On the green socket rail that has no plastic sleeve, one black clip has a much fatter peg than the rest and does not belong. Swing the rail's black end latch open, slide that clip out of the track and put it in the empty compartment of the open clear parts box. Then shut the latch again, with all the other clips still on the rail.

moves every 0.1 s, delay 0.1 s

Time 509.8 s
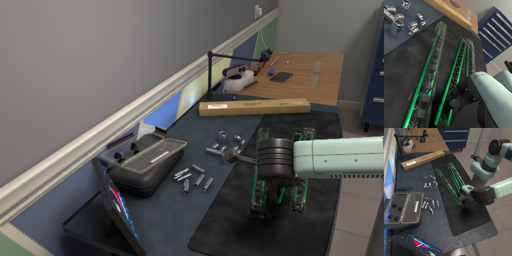C528 R546635407504599511544488589009t515533621i516569624m506544566r490542559l478541554e621565340

Ri503476493m500500499r500501499
Rt501504499i502485496
Rt501498501i502490498
Rt500493503i501495500m500500501r500500501l501500501
Rt500488504i500501501m500500502r500499502
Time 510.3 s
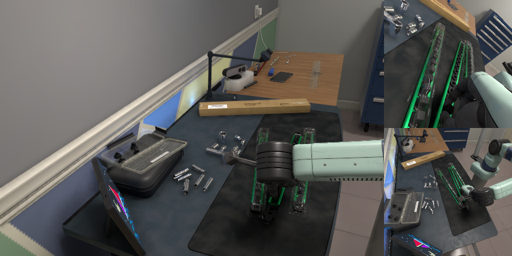C528 R547635408505599513544486589000t516539620i517564623m506544565r490542558l478541553e621567340

Rt500489503l501499502
Rt500489502i499502501m500500502r500499502
Ri499503501m500500502l500499502
Rt500490503m500500502r500500502
Rm500500502
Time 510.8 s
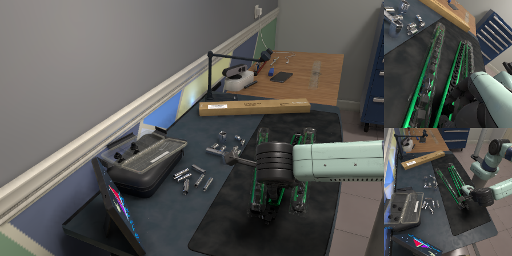C528 R546635407505599513544486589005t515535621i516567623m506544570r490541562l478539556e621567340

Rr500500501
Rl501500501
hold
hold
hold
Rm500500501
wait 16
Rt500488503i499504502m500500501r500499501
Rt500483503i499508502m500500502r500500502l500500502
Rt500480503i499512502m500500502r500499503
Rt500479503i499513502m500500502r500500502l500500502
Rt501477503i499515502m500500502r500500502
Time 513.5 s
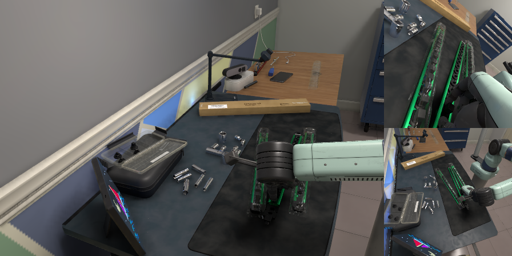C528 R546635407505599512544487589010t515531621i516568623m507544573r490540565l479539559e621566340

Rt501475503i499517502r500500501
Rt501473503i499518502
Rt501471503i498520502
Rt501471502i498521501
Rt501472502i498523501
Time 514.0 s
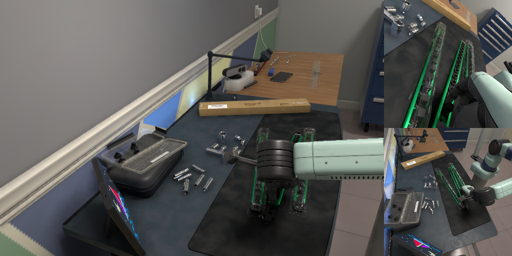C528 R546635406504599511544488589021t515521623i516571625m507544574r490540566l479539559e621566340

Rt501474501i498523500
Rt502474501i498525500
Rt502473500i498526499
Rt502472499i498528499
Rt502470498i498529498
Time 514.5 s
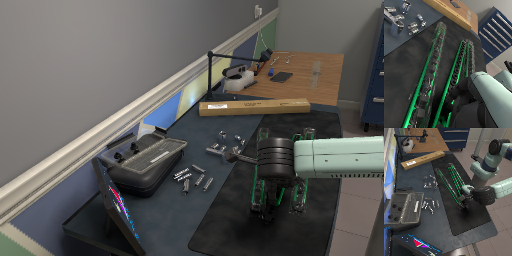C528 R546634406504599511544489589022t515520624i516572625m507544574r490540566l479539559e621565340

Rt502469499i498530498
Rt502469499i498532498
Rt502468498i497533497
Rt502467498i497534497
Rt503466497i498535496
Ri498537496
Rt503467497i497538495
